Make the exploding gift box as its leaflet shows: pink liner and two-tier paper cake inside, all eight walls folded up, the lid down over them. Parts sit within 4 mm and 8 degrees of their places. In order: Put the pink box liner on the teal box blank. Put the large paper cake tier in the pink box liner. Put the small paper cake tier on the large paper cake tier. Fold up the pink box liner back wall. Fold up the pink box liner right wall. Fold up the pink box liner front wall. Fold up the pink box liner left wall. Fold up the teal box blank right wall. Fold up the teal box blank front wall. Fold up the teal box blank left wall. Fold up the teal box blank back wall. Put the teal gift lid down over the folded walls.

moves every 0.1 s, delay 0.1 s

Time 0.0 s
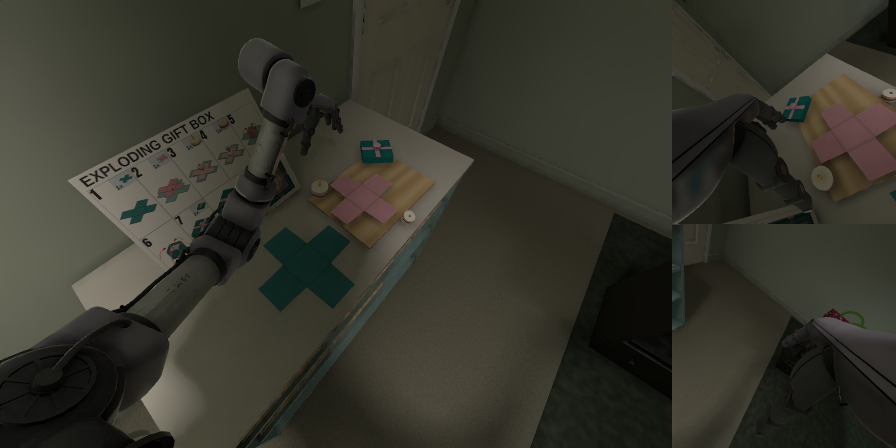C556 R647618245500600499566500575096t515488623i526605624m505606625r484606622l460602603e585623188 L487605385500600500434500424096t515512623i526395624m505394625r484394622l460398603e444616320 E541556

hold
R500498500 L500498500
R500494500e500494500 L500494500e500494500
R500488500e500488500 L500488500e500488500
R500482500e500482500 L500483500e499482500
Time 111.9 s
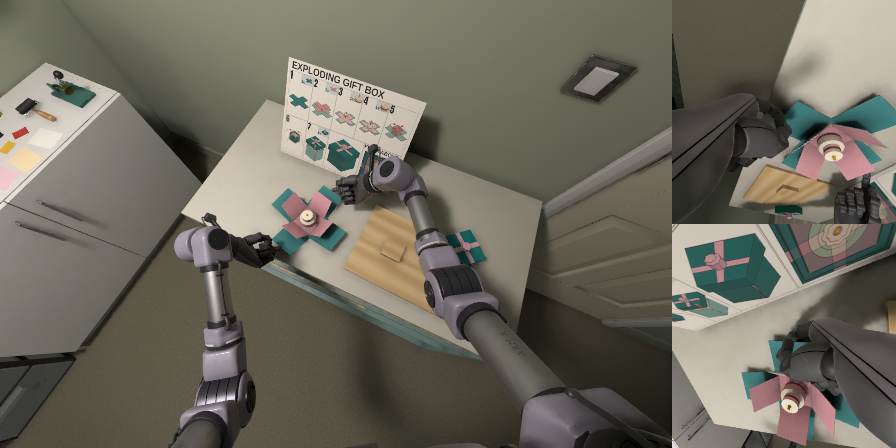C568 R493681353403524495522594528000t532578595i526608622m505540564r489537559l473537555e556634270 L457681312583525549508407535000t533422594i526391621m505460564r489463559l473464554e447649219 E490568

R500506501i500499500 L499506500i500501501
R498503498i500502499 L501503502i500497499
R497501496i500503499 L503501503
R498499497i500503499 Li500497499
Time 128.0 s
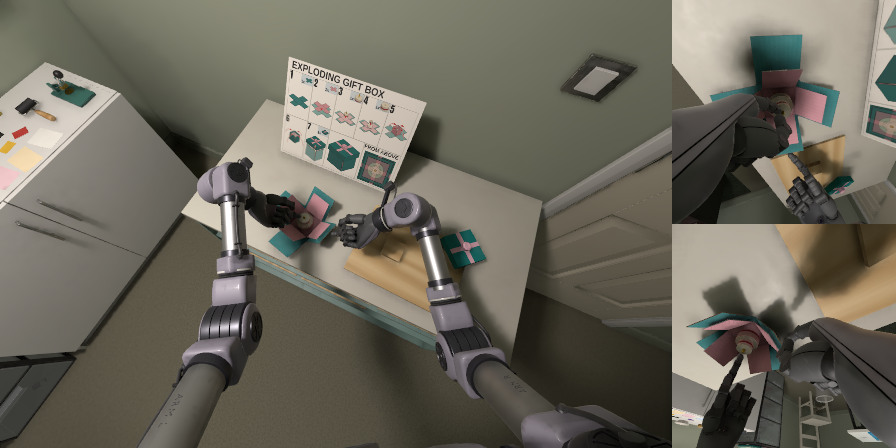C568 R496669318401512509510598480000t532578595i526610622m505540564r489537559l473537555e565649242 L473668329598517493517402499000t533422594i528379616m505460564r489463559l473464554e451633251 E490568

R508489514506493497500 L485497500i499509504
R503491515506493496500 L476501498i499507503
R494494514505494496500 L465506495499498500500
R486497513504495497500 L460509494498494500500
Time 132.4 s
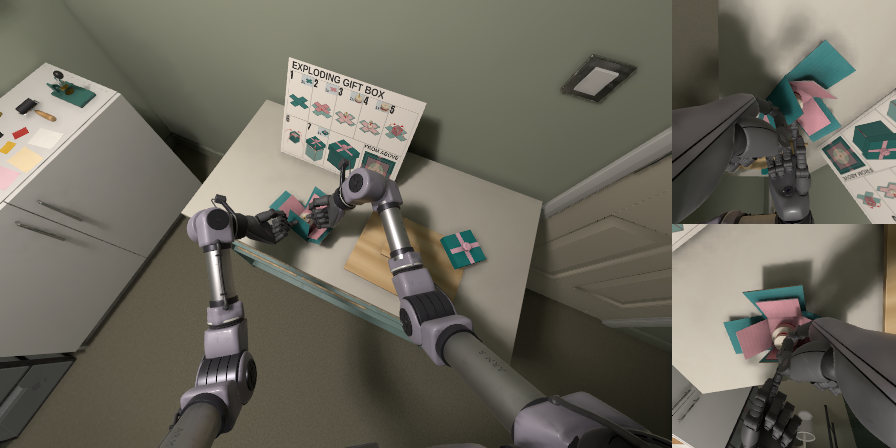C568 R474673330403524490524597503000t532578595i526608622m505540564r489537559l473537555e545641258 L467669327586500551487403522000t533422594i526390622m505460564r489463559l473464554e447646228 E490568

Ri501509496 L475502468505505505500
L468503468507506506500
Ri501509496 L465508486508508508500
R501502499i501510496 L465512512510510509500
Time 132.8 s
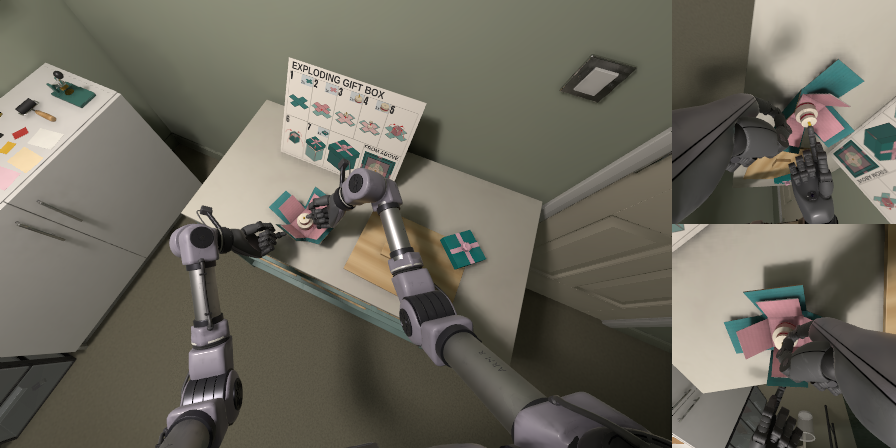C568 R473673330403524490524597503000t532578595i526609622m505540564r489537559l473537555e544641258 L458670316589503546495401516000t533422594i526390622m505460564r489463559l473464554e439649218 E490568

Ri501510495 L465514534511511510500
L467516542511511511500
Ri501510495 L476516546511511512500
L489515545511511512500
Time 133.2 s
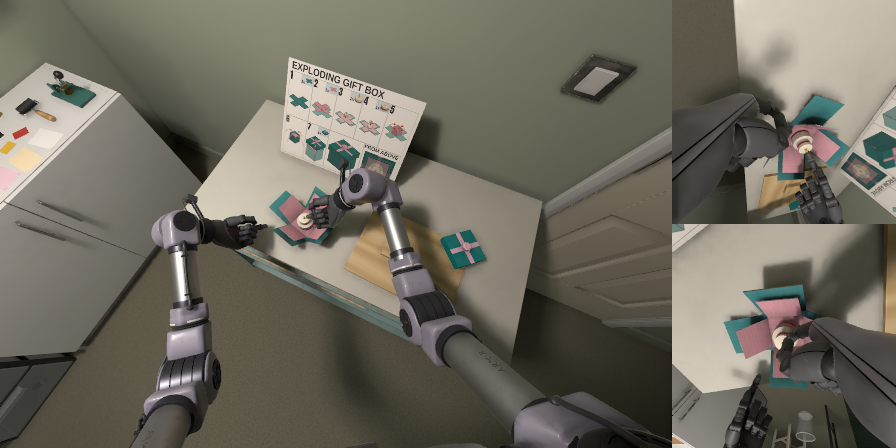C568 R473673330403524490524597503000t532578595i526609622m505540564r489537559l473537555e545641257 L443676325594510533510401501000t533422594i526390622m505460564r489463559l473464554e430643231 E490568

L510514542511510512500
R501502499 L524512538510509511500
L530509530507507509500
L526505519504503505500
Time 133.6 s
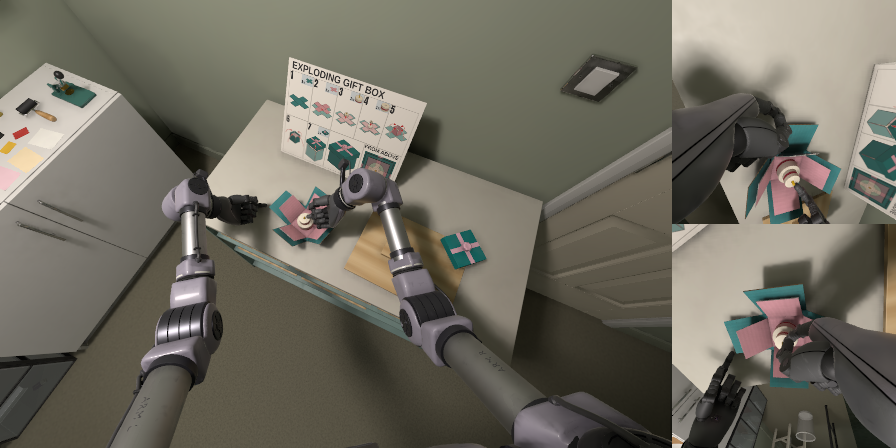C568 R474673330403524490524597503000t532578595i526610621m505540564r489537559l473537555e545641257 L444682342596520520524404483000t533422594i526390622m505460564r489463559l473464554e434630252 E490568

Ri501510496 L521502504
L518500493
L514497489
L511492491
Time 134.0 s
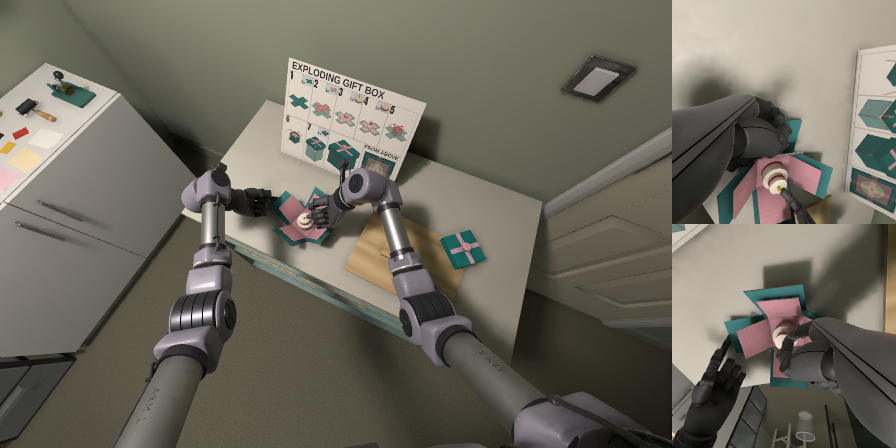C568 R473673330403524490523597503000t532578595i526610621m505540564r489537559l473537555e544641257 L453683346595524518528406479000t533422594i526390622m505460564r489463559l473464554e440629254 E490568

L508483491500500497500i500499499
L509478489501501493500
L512478485502501490500
L516480481502500489500
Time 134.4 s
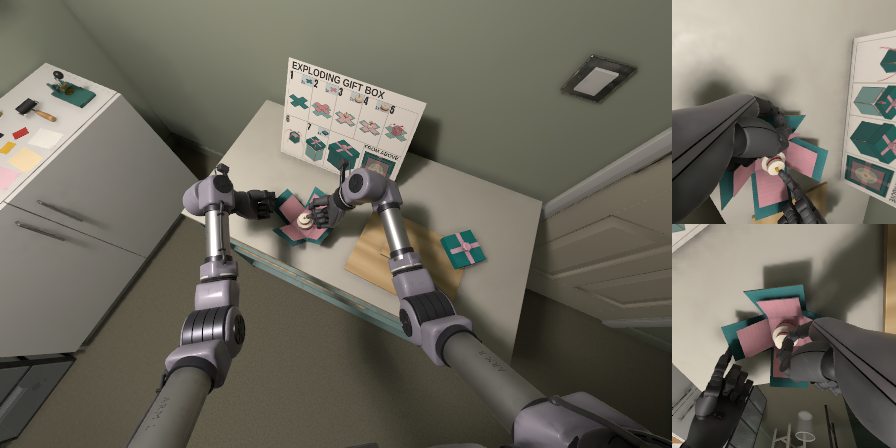C568 R473673330403524490524597503000t532578595i526610621m505540564r489537559l473537555e544641257 L457677342596520518524405478000t533422594i527389621m505460564r489463559l473464554e442635248 E490568

Ri501510495 L519487479501500490500
L519493479501500490500i500502501
L517499482501501491500
L512502486501501493500
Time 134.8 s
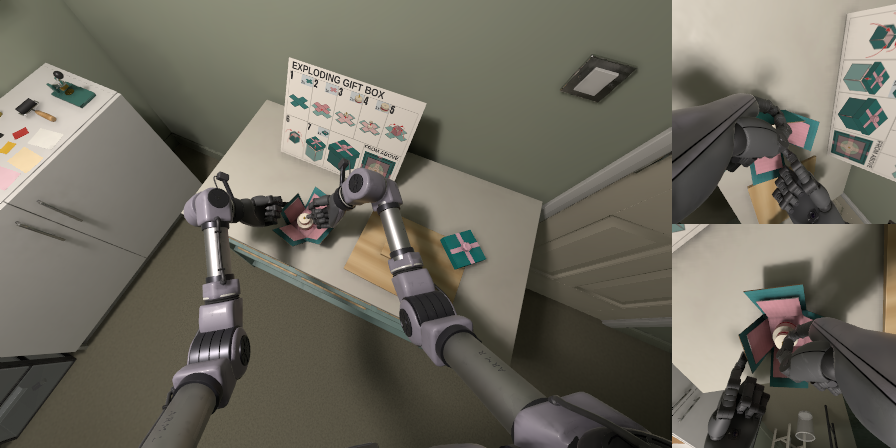C568 R473673330403524490524597503000t532578595i526610621m505540564r489537559l473537555e544641257 L465670334598506519511404476000t533422594i527388621m505460564r489463559l473464554e445641238 E490568

L507502493i500502501
L501501498i500502501
L495501504
L489501508
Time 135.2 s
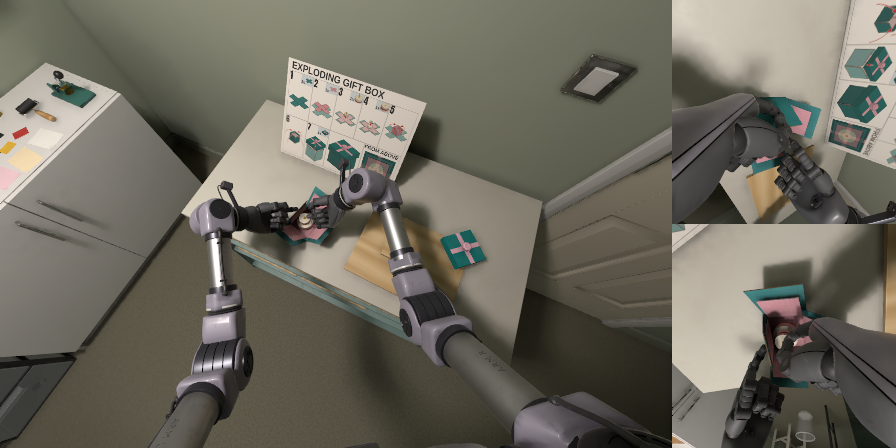C568 R473673330403524490524597503000t532578595i526610621m505540564r489537559l473537555e544641257 L468671331598500518505403475000t533422594i526390621m505460564r489463559l473464554e445643235 E490568

Ri501510496 L482501512
R500502499 L478501515
R498497499 L475501517
R497492499 L474501517i500499499
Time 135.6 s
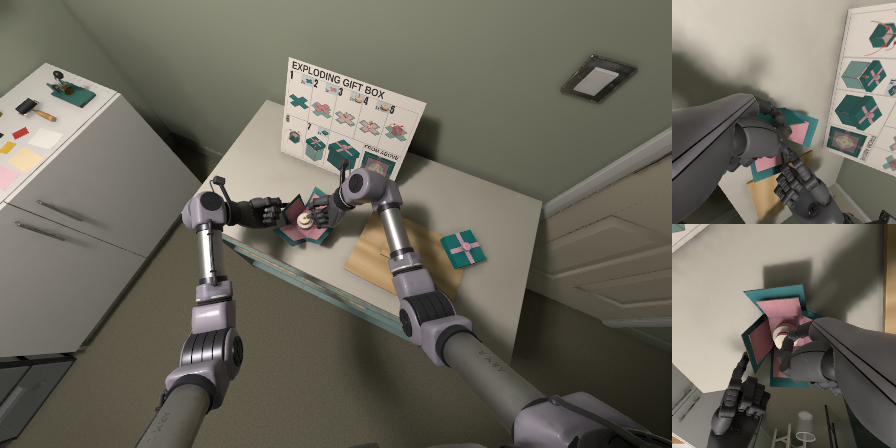C568 R473673330403524490524597503000t532578595i526610621m505540564r489537559l473537555e544641257 L461671335598500518505403475000t533422594i526391622m505460564r489463559l473464554e440640240 E490568

R497487499i501509496 L471501514
R499484499i501504498 L469500508
R501486500i499495502 L468499499
R504490500i499491504 L469499492
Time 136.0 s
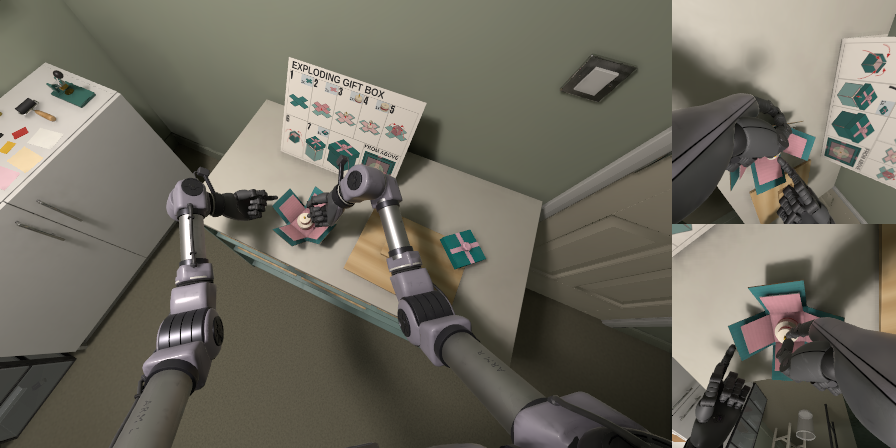C568 R473668329403524490524597503000t532578595i528620617m505540564r489537559l473537555e543641258 L449671341598500518504403475000t533422594i526390621m505460564r489463559l473464554e431633248 E490568

R504488500i499492503 L472499489
R501483500 L475499490
R499481501i500498501 L481498493
R499484501 L486499495
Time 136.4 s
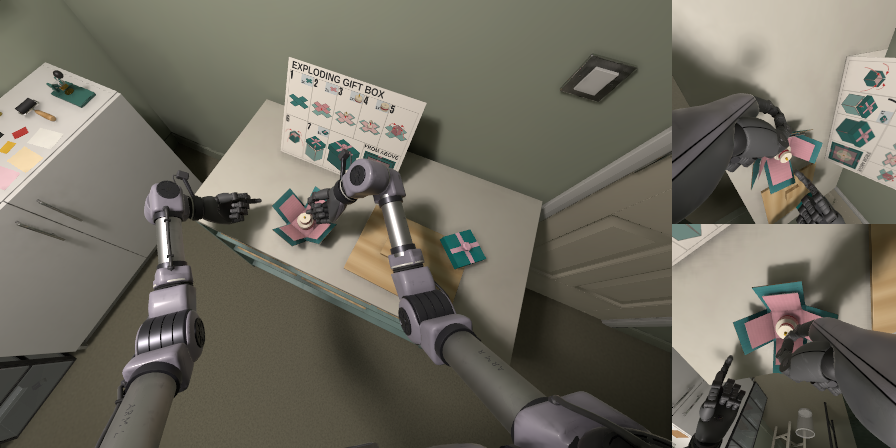C568 R474663329403524490524597503000t532578595i527611621m505540564r489537559l473537555e544640258 L438671337598500518505403475000t533422594i526390621m505460564r489463559l473464554e424632246 E490568

R500490501 L493500497
L497500499
hold
R500500500
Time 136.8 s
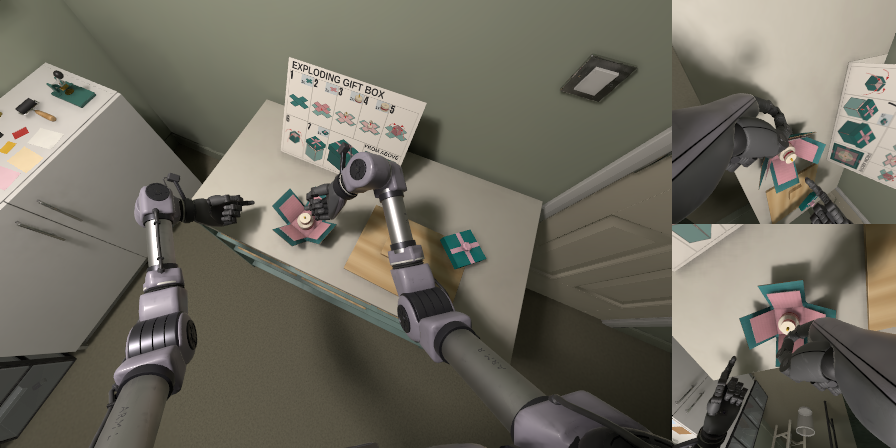C568 R473658330403524490524597503000t532578595i526611621m505540564r489537559l473537555e543640259 L434670336598500518505403475000t533422594i526390621m505460564r489463559l473464554e421631245 E490568

hold
Rt500494508i500499501m500499504
Rt497472524i500498501m500498521r500501501
Rt490442531i500496502m500526552r500501504l500500502
Rt487427523i500496502m500559556r500501505l500501503
Rt485434507m500559539r500501505l500501504
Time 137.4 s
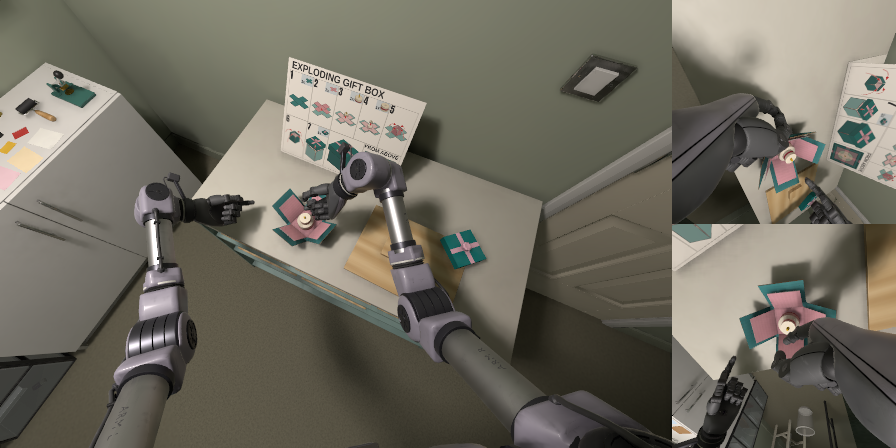C568 R473658330403524490524597503005t530554616i526609623m505539587r489538560l473537555e543640259 L434670336598500518505403475000t533422594i526390621m505460564r489463559l473464554e421631245 E490568

Rm500542511r500502504l500501503
Rt495481496m500520500
Rl500500501
hold
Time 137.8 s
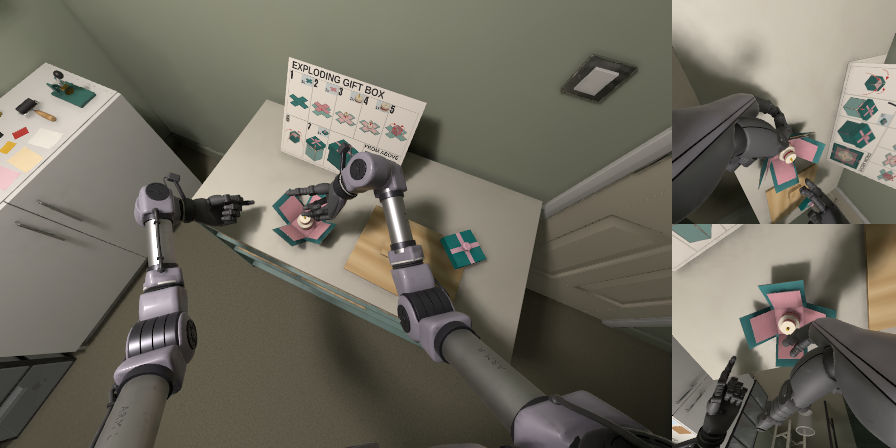C568 R473658330403524490524597503096t516490624i526606624m505601626r489540565l473538559e543640259 L434670336598500518505403475000t533422594i526390621m505460564r489463559l473464554e421631245 E490568

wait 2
Lt500500501
Lt499510511i500501501m500501506
Lt495537528i500503502m500496531r500499502l500500501
Lt490565531i499506504m500473554r500499504l500499502
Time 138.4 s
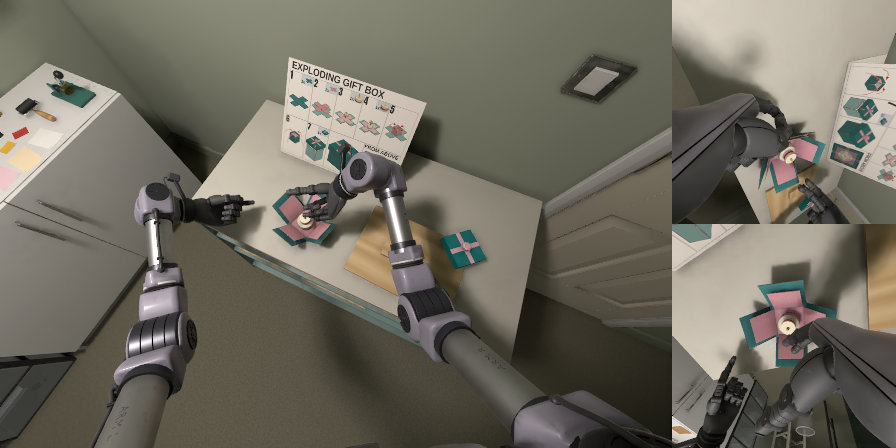C568 R473658330403524490524597503096t515488623i526606624m505606626r489540566l473537559e543640259 L434670336598500518505403475000t533423597i526390621m505460565r489463559l473464554e421631245 E490568

Lt486576519i500504503m500441553r500498506l500499504
Lt487552505m500444531r500498506l500499504
Lt491533496m500463508
Lm500480500
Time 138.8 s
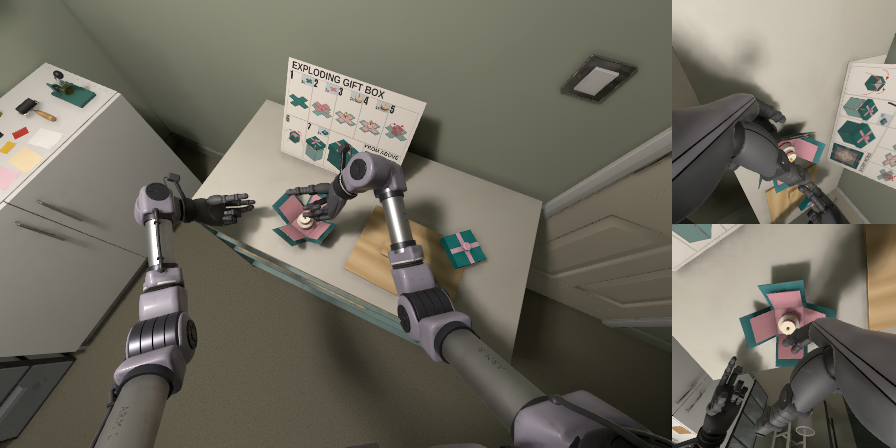C568 R473658330403524490524597503096t515488623i526606624m505606626r489540566l473537559e543640259 L434670336598500518505403475079t520498627i526394624m505413626r489461564l473463558e421631245 E490568

hold
Lt499503499m500493500
hold
hold
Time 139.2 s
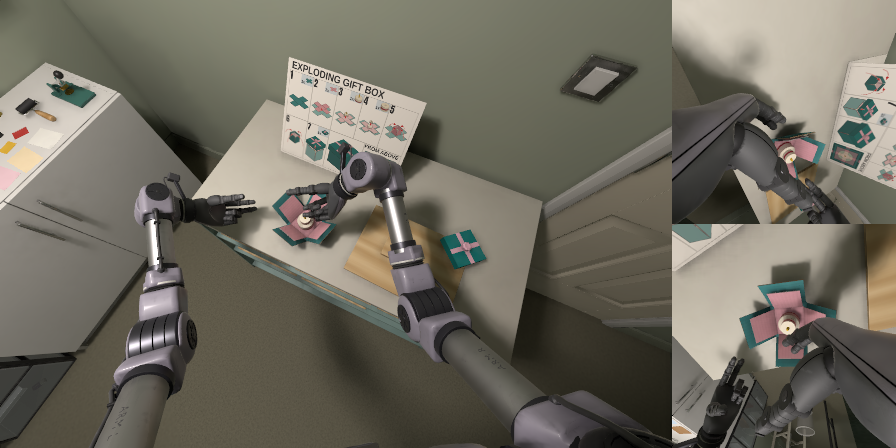C568 R473658330403524490524597503096t515488623i526606624m505606626r489540566l473537559e543640259 L434670336598500518505403475096t515512623i526395625m505394626r489460566l473463559e421631245 E490568

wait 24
R508492500t500509502i499492502m500497500 L500501500502500500500t500497501i500504501m500504500
R519486501499502500500t500512502i499489502m500493500 L500501499504501501500t500494502i499507501m500507500
R533490503493509500500t500515501i499487501m500490500 L501502499506502501500t500491501i499509500m500510500
R544500504487517501500t500512500i499489500m500489500 L501502499507502501500t500495501i500501500m500500499
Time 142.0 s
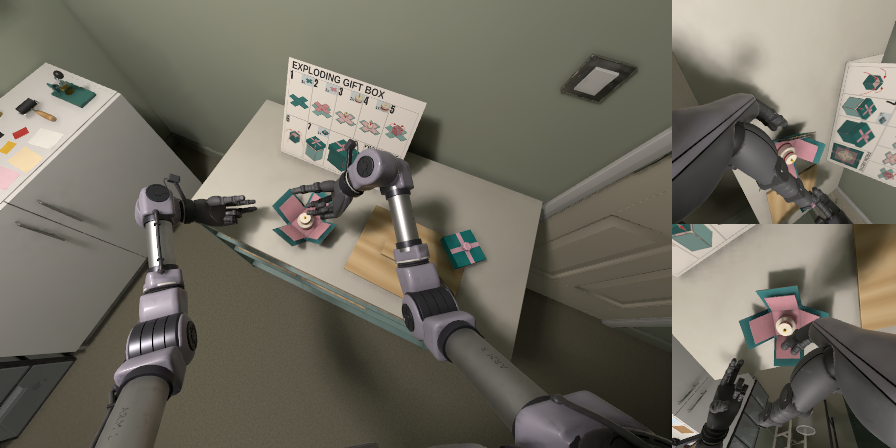C568 R479655330403524492524597501088t516497625i525597626m505601626r489540566l473537559e546640260 L434671335598500517506404471093t515508624i525403627m505399626r489460566l473463559e421632244 E490568

R550514504481525502500t499510500i499491500m500489500 L501502498508503501500t500489502i500501500m500504500r500500499l500499499
R553525503476531502500t499509500i499491500m500489500 L500503497510503502500t500501500i500496499m500501500r500499500l500500501
R553528501474534502500t500508500i499490500m500489500 L500504497511503502500t500498499i500501499m500505500r500499500l500500501
R555527499474535502500t500505500i499490500m500489500 L500504497512504502500m500504500r500500501l500500501
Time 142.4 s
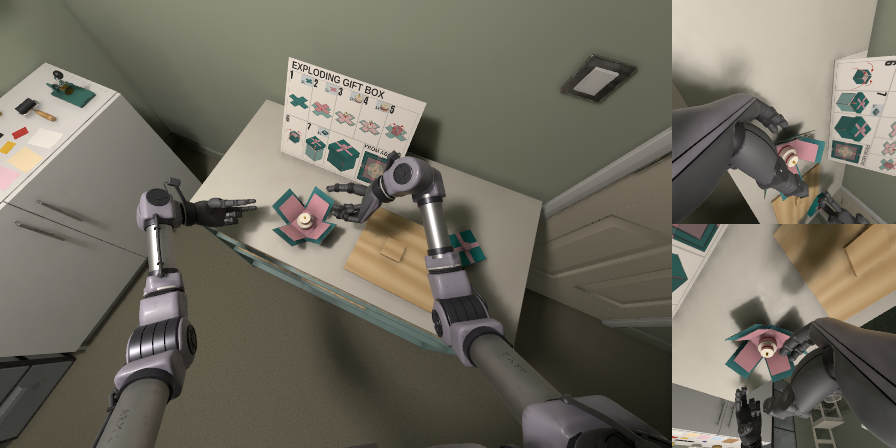C568 R499661333406524522515592465062t515510625i524585626m505588626r489540566l473537559e562643257 L434672335599501513506409459083t515501626i525403626m505403625r489460566l473463559e421633243 E490568

R556525496474534502500t500504500i500496500m500495500 L500504497514504503500i500502499
R556523494474534503500t500503500i500497500m500495500 L500504497516504503500t500493501i500503500m500505500r500501500
R556521492473534503500t500503500m500497500 L499505496517505504500t501475500i499512501m500513499r500500497l500500498
R557518490472535503500i500497499m500498499 L499506496518505505500t499500500i500501500m500499500r500500499l500501500
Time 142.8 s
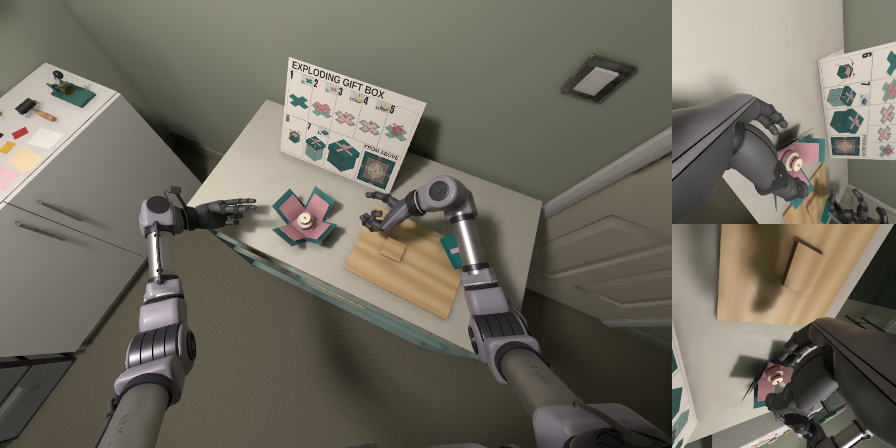C568 R523672333424536554486572432049t515514625i523578626m505579626r489540566l473537559e580644249 L434674333600503507507420441076t515498625i525406626m505408625r489460566l473462560e420634240 E490568

R557515488472536503500t501512498i499493499m500493498r500500498l500500499 L499507496519504505500t500506499m500496500l500500501
R558513485472537504500t500501500i500500499m500499500r500500501l500500501 L499508496520504506500l500500501
R556509483471537505500i500502500r500500501 L498508495520503507500r500500501
R555505483470537505500r500500501l500500501 L497507496520503507500t500502500
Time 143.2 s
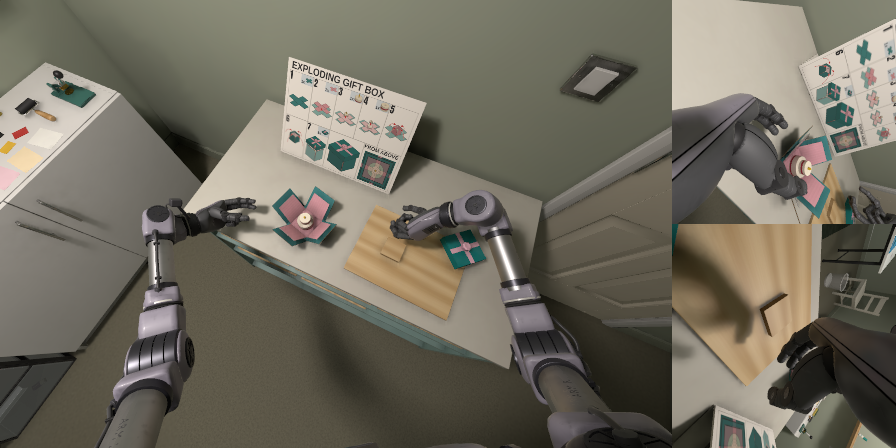C568 R548679328454558567445541427039t515521624i523574625m505575625r489540565l473537559e597640240 L434677331599510503508440421077t515499624i525407625m505407625r489460565l473463560e420636237 E490568

R554502482470538506500t500498500 L497508496519503508500
R551499482470538506500 L497508496517502508500
R546495483471538507500 L497507496515501508500
R543491484471538507500 L496508496515501508500
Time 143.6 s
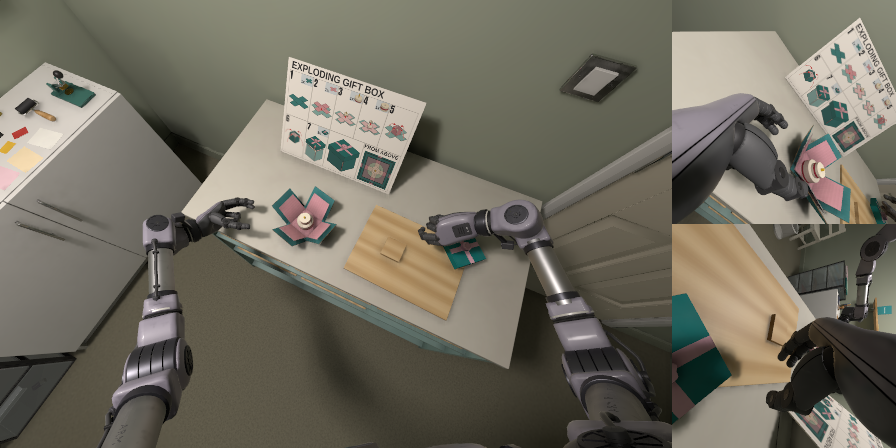C568 R571680321482583553410509457045t515517624i523577625m505577625r489540566l473537560e614631233 L432680329598521503511464408079t515500625i525407625m505406625r489460566l473463560e419637234 E490568

R540487485471538508500 L497507497513501507500
R535485487472537508500 L498507498511500506500
R531483490473537508500 L500508499510500505500
R526484492475534508500 L504509498508500504500
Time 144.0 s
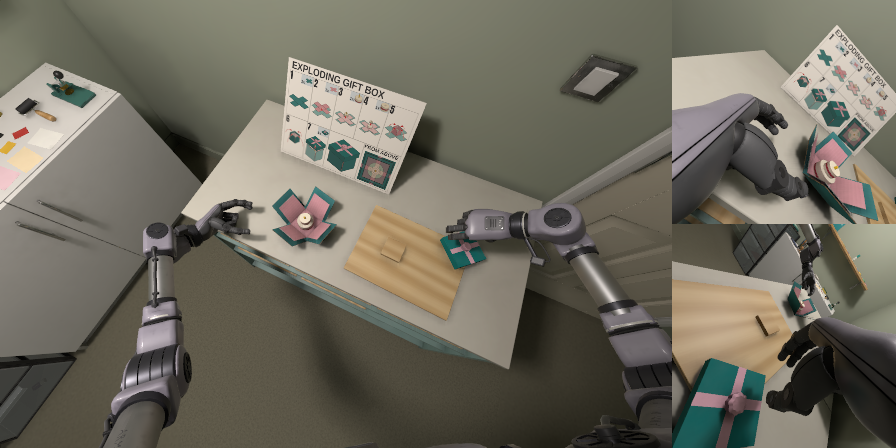C568 R588675314493597521401491511045t515517624i523577625m505577626r489540566l473537560e628618228 L431684328595531507513482402079t515500625i525407625m505406625r489460566l473463560e418639230 E490568

R520493495479529507500 L507509499506500503500
R516505497483523505500 L508508500504500502500
R509516498489514503500 L508507500
R503520499496506502500 L506505501501500501500
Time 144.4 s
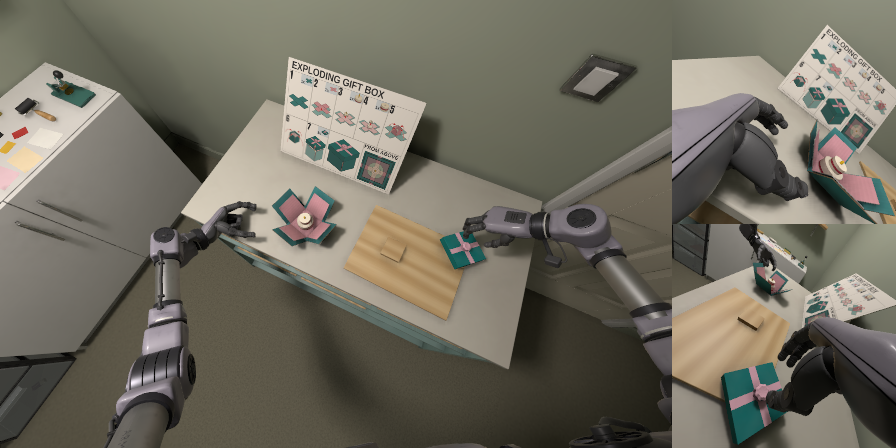C568 R596674311488599497414491550045t515517624i523577625m505577626r489540566l473537560e634609227 L434687328594534509513491401079t515500625i525407625m505406625r489460566l473463560e420640230 E490568

R500514499499502501500 L503503500
L501501500
hold
hold
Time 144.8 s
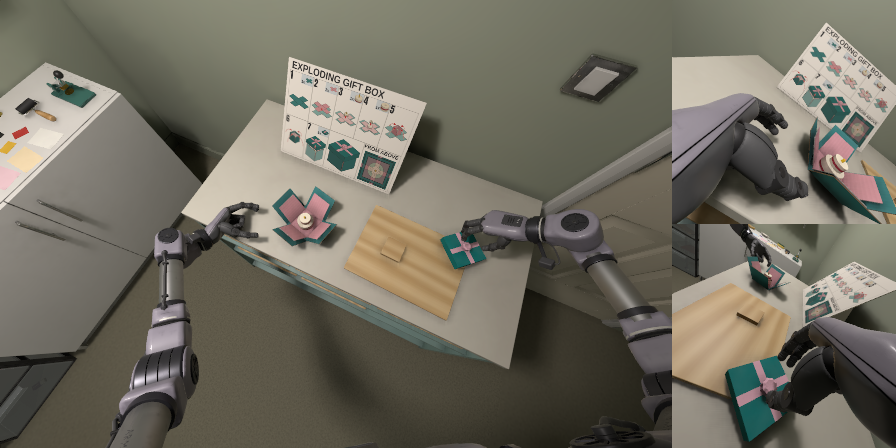C568 R596678310486599495416491553045t515517624i523577625m505577626r489540566l473537560e631614227 L435689328593534510513491401079t515500625i525407625m505406625r489460566l473463560e421640230 E490568

R500508501500500499500
R501517502500500498500
R500521502
R499520501
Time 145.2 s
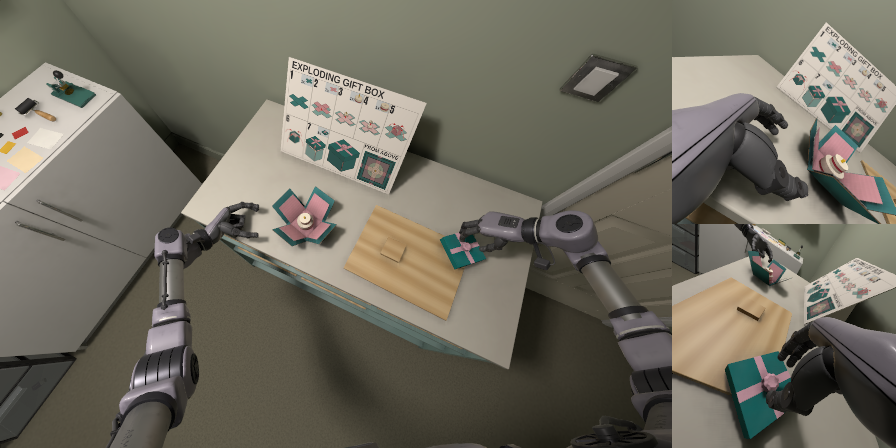C568 R597683311488599495416493553045t515517624i523577625m505577626r489540566l473537560e629616227 L435689328593534510513491401079t515500625i525407625m505406625r489460566l473463560e421640230 E490568

R499517500
R499515500
R499508500
hold
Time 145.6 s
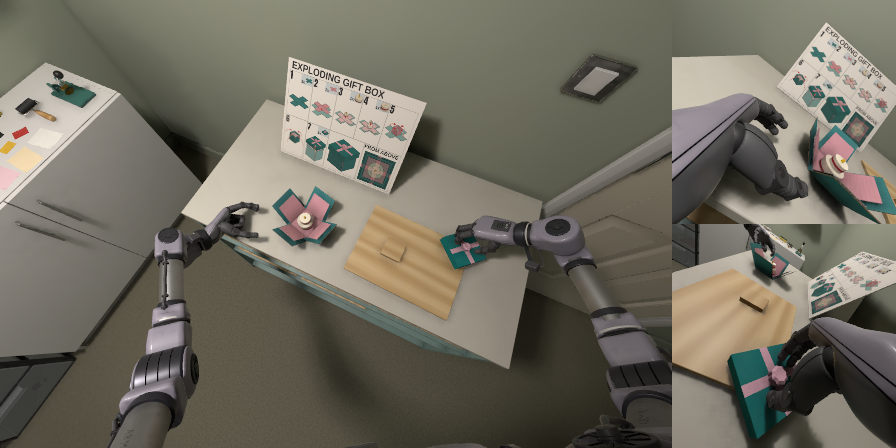C568 R596690311488599495416493553045t515517624i523577625m505577626r489540566l473537560e625622228 L435689328593534510513491401079t515500625i525407625m505406625r489460566l473463560e421640230 E490568

hold
Rt500502500i500499500m500498500
Rt500506500i500495500m500494500
Rt500509500i499492500m500491500
Rt500511500i499490500m500489500
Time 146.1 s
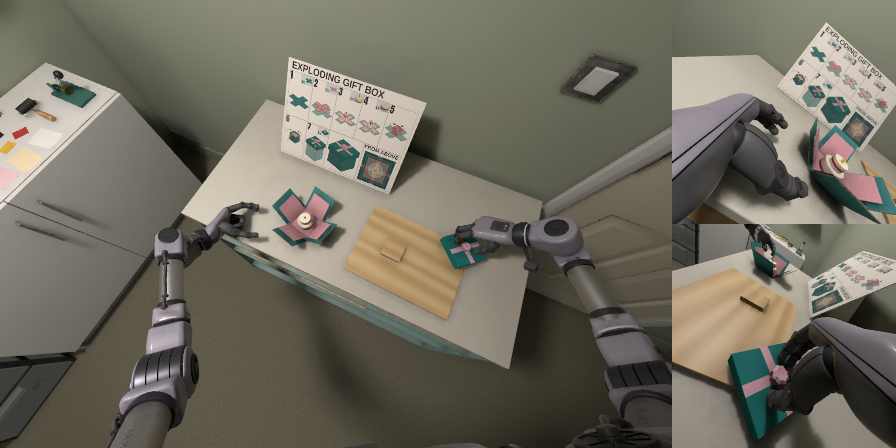C568 R596690311488599495416493553041t515519624i523575625m505575625r489540566l473537560e624622228 L435689328593534510513491401079t515500625i525407625m505406625r489460566l473463560e421640230 E490568

Rt500511500i499489500m500489500
Rt500509500i499490500m500494500
Rt500503500i500496500m500495500
Rt500503499i500499499m500498499l500500499
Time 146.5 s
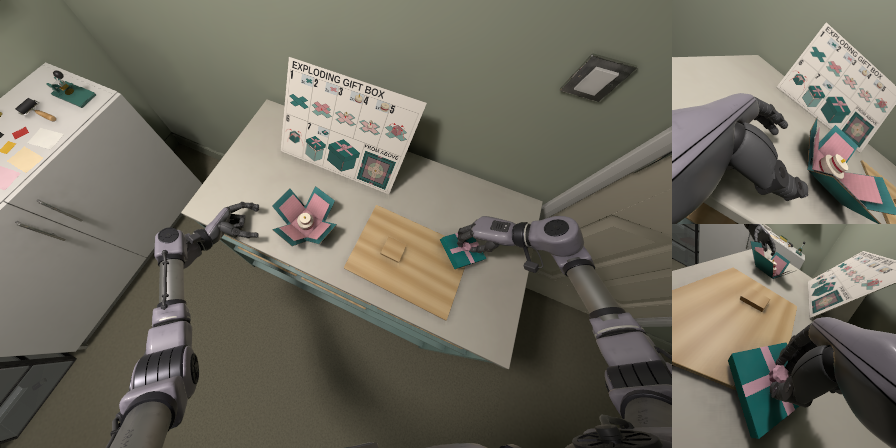C568 R596690311488599495416493553020t515529625i522565626m505563626r489540566l473537560e624622228 L435689328593534510513491401079t515500625i525407625m505406625r489460566l473463560e421640230 E490568

Rt501510496i500496498m500495497r500500498l500500498
Rt502517494i499493497m500493496r500500497l500500497
R500500500501500500500
Rt501516495i499491497m500492497r500500497l500500497
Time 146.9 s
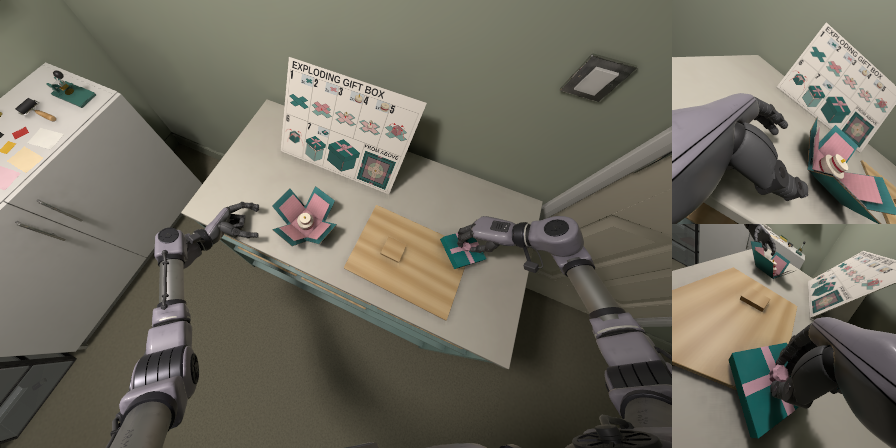C568 R596690311488599495416493553018t515531624i522564625m505562625r489540564l473537558e624622228 L435689328593534510513491401079t515500625i525407625m505406625r489460566l473463560e421640230 E490568

Rr500500497
Ri499491498l500500498
Rr500500497l500500498
R500498500
